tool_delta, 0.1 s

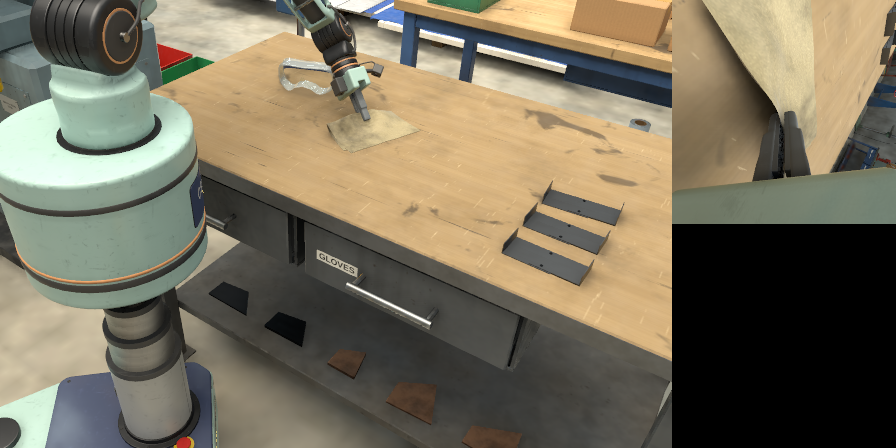R 89 683 1295, 38 73 -57, 41 -68 -60, 2. Camera 875, 1 60 80, 100 -2 0

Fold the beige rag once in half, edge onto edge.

R500493498497500500499
